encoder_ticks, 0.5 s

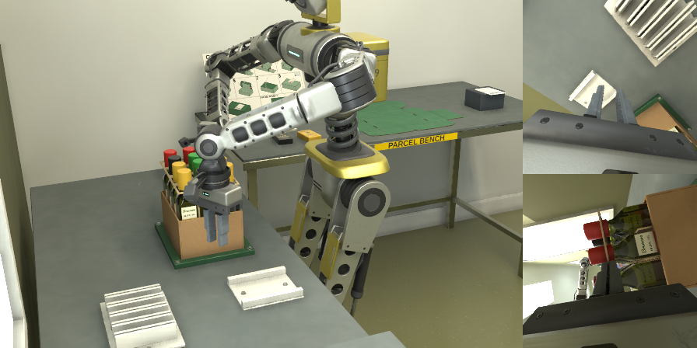R joints 54 56 -103 119 81 25 58, 376 -33 958, 48 88 -6, 0 -7 -100, 2. L joints 103 66 -123 93 -86 68 57, 437 391 922, 0 0 -100, 52 -85 0, 22. Torso joints 463. Base. Camera 714 1587 1522, -28 -89 -35, -95 31 -3
2662,2685,874,3397,2971,2331,2712,2,3219,2797,644,3112,1071,2823,2694,22,463,0,0,2048

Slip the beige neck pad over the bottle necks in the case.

2649,2676,869,3377,2961,2338,2714,0,3219,2797,644,3112,1071,2823,2694,22,463,0,0,2048
